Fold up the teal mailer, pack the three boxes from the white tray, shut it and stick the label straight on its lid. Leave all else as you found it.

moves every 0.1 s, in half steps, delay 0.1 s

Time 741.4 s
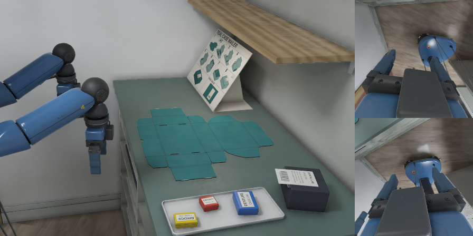C527 R450666488500600500502500400094e390623438 L409666565500600501502501400094e351633516

hold
R500494500 L500494500
R500480500e500482500 L500480500e500482500
R500464500e500464500 L500464500e500464500
R500452500e500456500 L500454500e500456500
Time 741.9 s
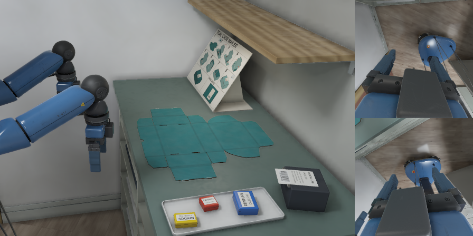C527 R450662488500600500502500400094e390622439 L409662565500600501502501400094e351631516

R498450499e502458501 L498450499e502458501
R500454500e500458500 L498454499e502458501
R500466500e498460499 L500466500e498460499
R500482500e498470499 L500482500e497470498
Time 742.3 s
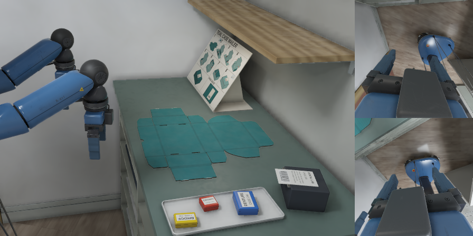C527 R450652488500600500502500400094e390612439 L409652565500600501502501400094e351622516

hold
L500500500
hold
hold
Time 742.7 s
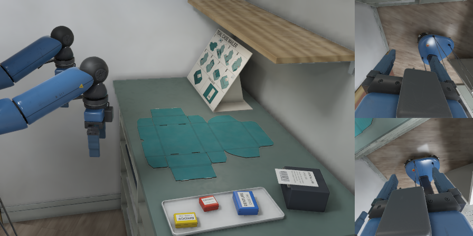C527 R450651488500600500502500400094e390608438 L409651565500600501502501400094e351618516

hold
B502502501
B506505503
B511510506
B516515510
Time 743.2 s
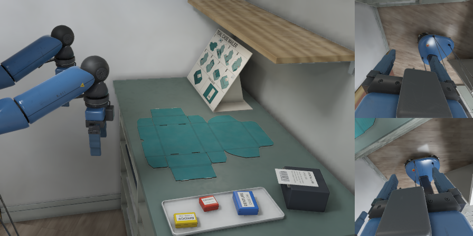C527 R451650490500600500502500400094e391609440 L409650567500600501503501400094e352618517

B521520512
B526524515
B529527517
B531529518
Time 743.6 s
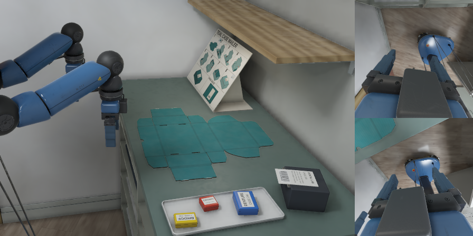C527 R460651504500600500507500400094e400609450 L415651579500600501507501400094e358618526

B534531519
B536533521
B536534522
B536535522
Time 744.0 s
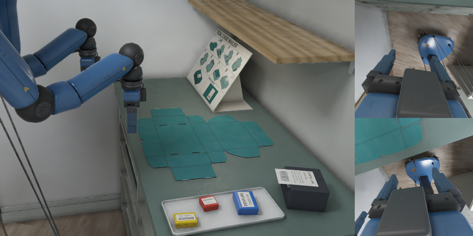C527 R473651526500600500513500401094e416608468 L423651599500600501513501401094e369618541

B536534521
B535533520
B533531519
B530528518
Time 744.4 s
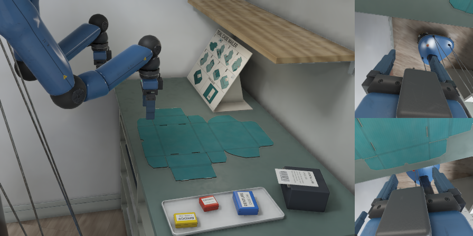C527 R484651551500600500519500402094e431608489 L430651620500600500519500402094e380618559

B527525516
B523521514
B519517511
B514513508
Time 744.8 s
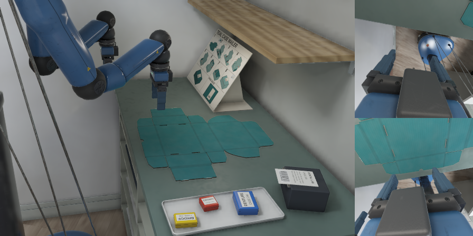C527 R491651569500600500524500403094e442608506 L434651635500600500524500403094e387618573

B509509505
B504504503
hold
hold
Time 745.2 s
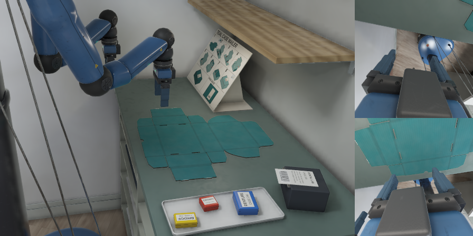C527 R493651575500600500525500403094e445608512 L435651640500600500525500403094e390618578

hold
hold
hold
E499500
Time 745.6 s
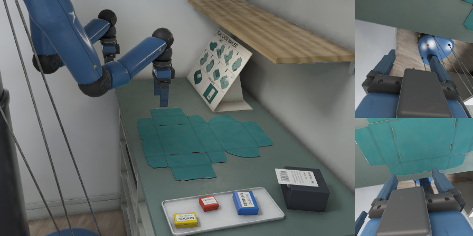C527 R492651574500600500525500403094e445608512 L434651639500600501525501403094e389618578

E486500
E459500
E427500
E404500
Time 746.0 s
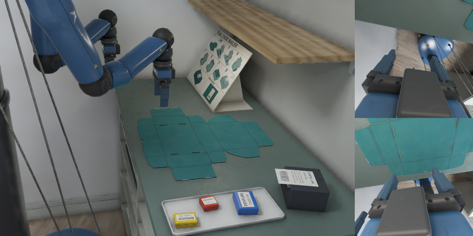C527 R493651574500600500525500403094e445608512 L434651639500600501525501403094e389618578

E400500
E417500
E448500
hold
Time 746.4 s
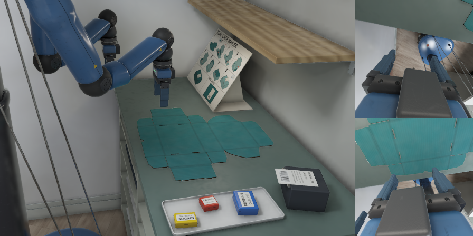C527 R493651574500600500525500403094e445608512 L434651639500600501525501403094e389618578

hold
hold
hold
hold
hold
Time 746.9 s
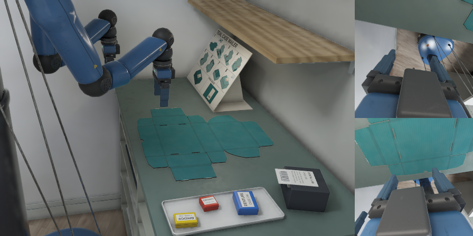C527 R493651574500600500525500403094e445608512 L434651639500600501525501403094e389618578

R519510481500500500460 L530508492500500500460
R541522460500502500460 L561518485500500500460
R557530444500502500460 L583524482500502500460
R566534436 L595528477
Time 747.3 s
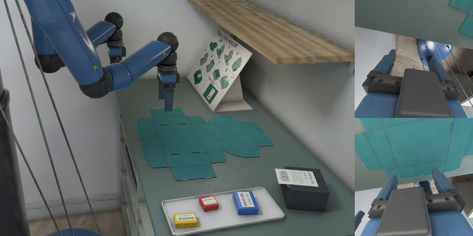C527 R498654568500600500524500403087e446609510 L443654637500600501525501403085e391618580

R568536435500500500460 L599530476500502500460
R566534435500502500460 L599530478499500498460
R566534435501502498460 L599530478499500498460
R566534435499502498463 L597528478501502498465
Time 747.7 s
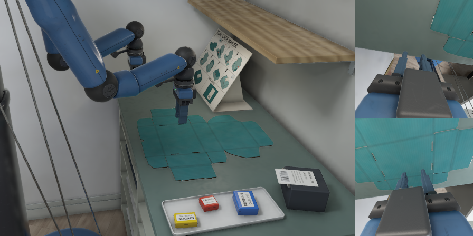C527 R514662554499600500524501403029e451609504 L465661632500600500524501403028e399618587

R566534435 L599528478
R566534435 L599530478
R568534435 L599530478498500499500
R568534435500502500500 L601530479
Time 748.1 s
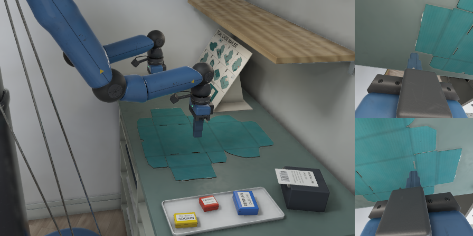C527 R528670539500600500523500403000e458607501 L487667627500600501523501403000e413616593

R566534436 L601528479
R563536438 L599528478501502498500
R551544451 L597528478
R533550466501502498500 L594530479
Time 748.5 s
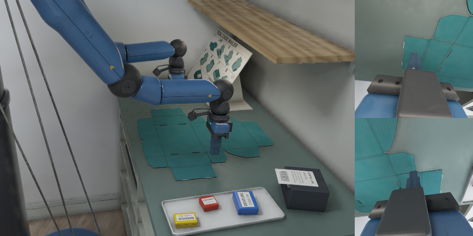C527 R543678525500600500522500403000e469602498 L509674622499600501522501403000e431609597

R515544484 L576538486
R506534495 L554544489499502498500
R500520500 L531542495499502496500
L515540498500500492500
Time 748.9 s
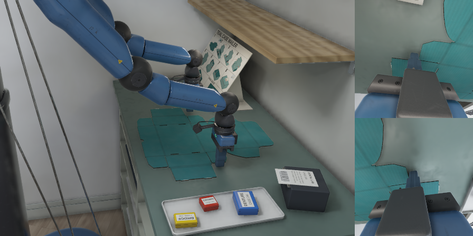C527 R546686522500600500521500402000e476597498 L523683619500600500521500402000e450597599

L508532500
hold
L506518502501500498500
hold
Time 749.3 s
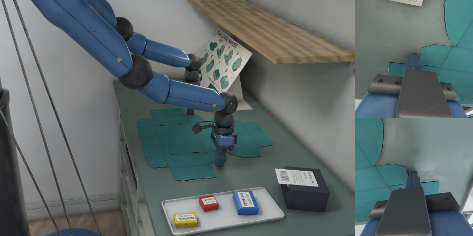C527 R546686522501600500522500402000e477596499 L524686618503600501522500402000e453594600

hold
R501510504 L508512500
R501502509 L509502497502500494500
R502498513 L513498493
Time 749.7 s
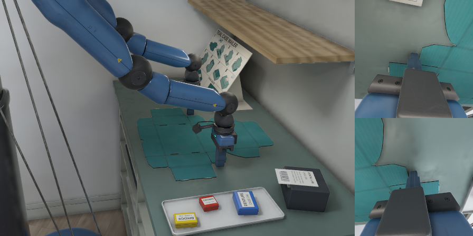C527 R546686522500600500522500402000e477596499 L524686618503600501522500402000e453594600

R500498515 L507498492500500500500
R496494511 L502496492
R496492507 L500492494
R496486507 L500486494498500501500
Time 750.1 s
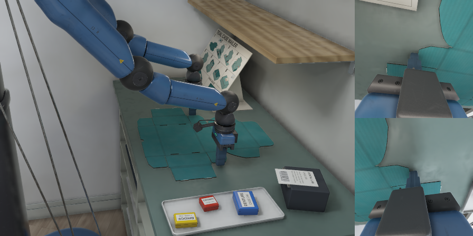C527 R547685524500600499521499402000e476597499 L526685617503600502522501402000e452596598

R496482507 L500482494496500505500
R496478511 L500478492496500507500
R498474514 L501474490
R497470518 L503470484
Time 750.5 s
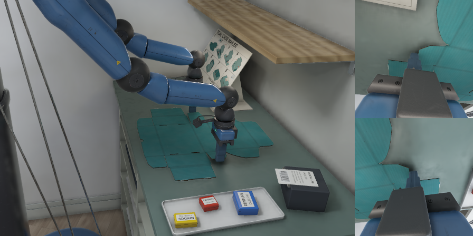C527 R546681524500600499521499402000e475598499 L526681617500600501522501402000e453595598

R494468521 L502468480
R492468527 L504468474
R490470532 L505470470
R491474537 L506474466
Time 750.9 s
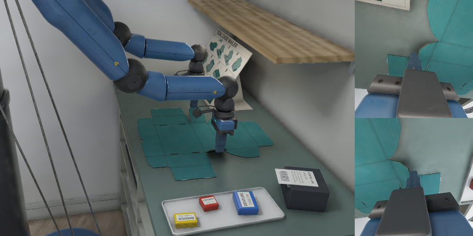C527 R545674528501600499521499402000e473599500 L527674613500600501522501402000e451597596

R490480539 L507480463
R489486543 L509486459
R488490545 L509490457
R488498546 L510498455
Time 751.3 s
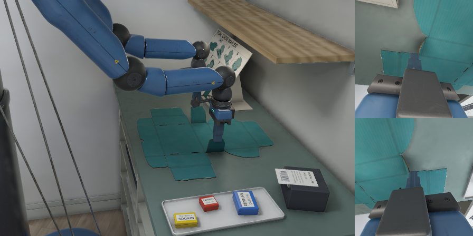C527 R543669537501600500521500402000e472599503 L528669605500600500522500402000e450598593

R488504546 L510504455498500499500
R488512546508500502500 L510512455492500498500
R490520547515500505500 L510520455486500498500
R489528543517500505500 L509528457482500497500
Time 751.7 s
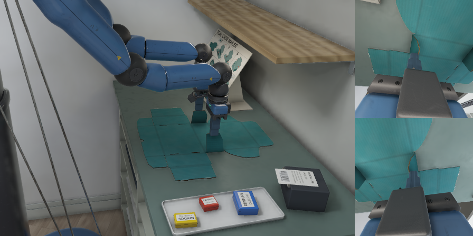C527 R541669547500600504521504402000e472597507 L531669594501600496522496403000e451597589

R490534539518500503500 L507534463480500496500
R492540533518500503500 L505538470482500497500
R494544527517498505500 L503544476482500497500
R496540520515500500500 L504540480487500494500
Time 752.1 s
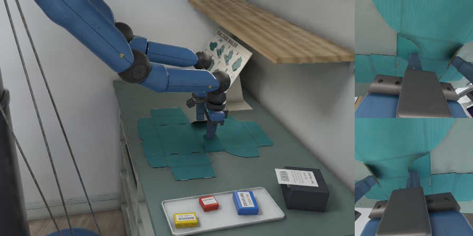C527 R539677555496598518521518404000e474595508 L532677586504598483522482404000e453596589

R496534511511502493500 L504534489497498491500
R496524505505502491500 L500524494501498490500
hold
R498504501
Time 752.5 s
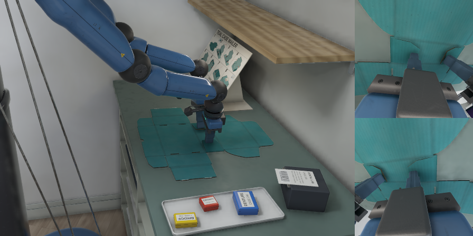C527 R539683557500597524521523405000e474595508 L533683584510597480522478405000e453595589

hold
hold
R501490498497500503500 L499490504501502504500
R500466492491498508500 L496466511503502509500
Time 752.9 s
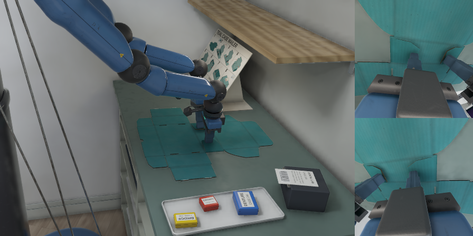C527 R539683557500597523521523405000e474595508 L533683584510597480521478405000e453596589

R505446478484498505500 L494448525511500512500
R507442463477498499500 L490444539520500510500
R507446450476500495500 L487446548523500507500
R509452442476500495500 L485452556524500505500
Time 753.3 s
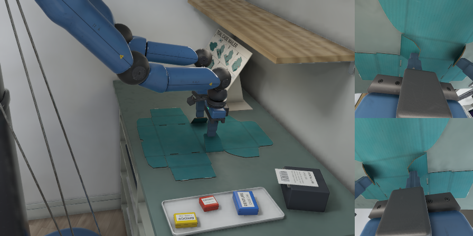C527 R540672551498599510522510403000e473596508 L531672591502599490522490403000e452597589

R498470432482500497500 L467468559518500503500
R475488425 L445488556
R448504430 L424506542
R430514441 L411516523
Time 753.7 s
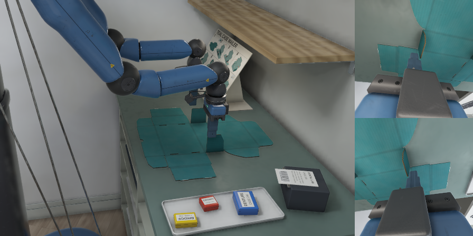C527 R537667536500600501522500402000e467602502 L522667603501600500522500403000e445602591

R420522448 L405522510
R416524453 L406524507
R418526454 L408524507
R420526452 L408524507
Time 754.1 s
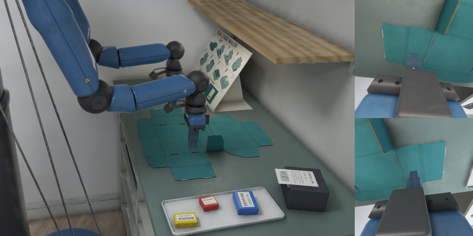C527 R520671525500600501522501402000e449613492 L502671606501600500522500403000e425612590

R422526453 L410526508
R422526455 L410528508
R432532462 L423534506
R450544472 L442542505
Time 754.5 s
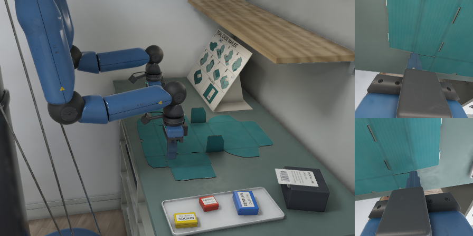C527 R502677515500600501522501402000e431617484 L482677607501600500522499403000e406617587

R472546483 L468544503
R490540493 L489540501
R500526500 L499528502
R502512501
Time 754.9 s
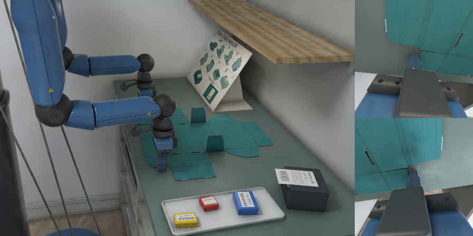C527 R497686511500600500522500402000e424618481 L475686608500600500522500403000e399618585

hold
hold
R501502504 L501502496
R498498508 L500498492
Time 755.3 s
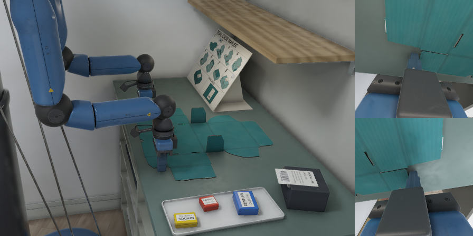C527 R497686511500600500522500402000e424618481 L475686608500600500522500403000e399618585

R496498513 L502498488
R496496511 L504496489
R498494506 L502494492
R500490506 L502490494
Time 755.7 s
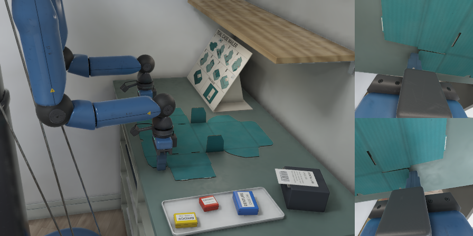C527 R496686513500600500522500402000e424618481 L475685606500600500522500403000e399618585

R500486508 L502486494
R500480508 L502482492
R499474510 L504476489
R498470514 L502470486
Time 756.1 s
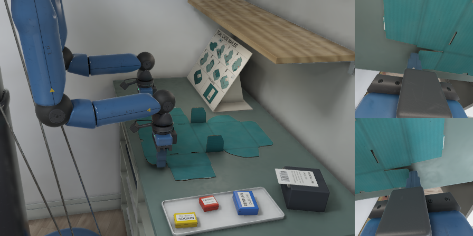C527 R496682513500600499522499402000e424618481 L476682606500600501522501403000e398618585

R497468518 L503468482
R495468522 L505468476
R494470527 L506470473
R494472534 L508472467
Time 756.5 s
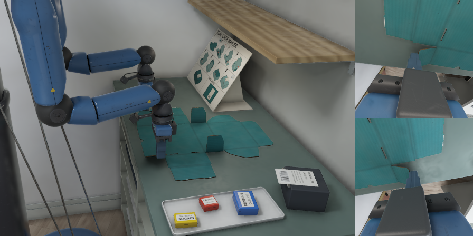C527 R496675517500600499522499402000e424618481 L476675603500600501523501403000e398618585

R493476537 L509476463
R492480539 L508482461
R491486543 L509488459
R490492545 L510494455
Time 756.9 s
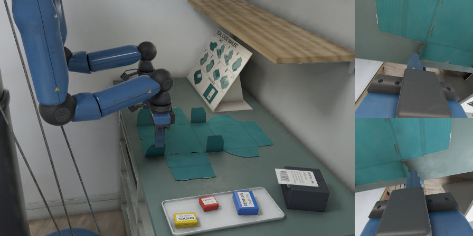C527 R494669524500600500522500402000e426618482 L478669595500600500523500403000e399618584

R490500547 L510500453
R490508547504500501500 L510506453496502501500
R490516547510500503500 L510516453490502499500
R490522545515500505500 L510522453484500497500
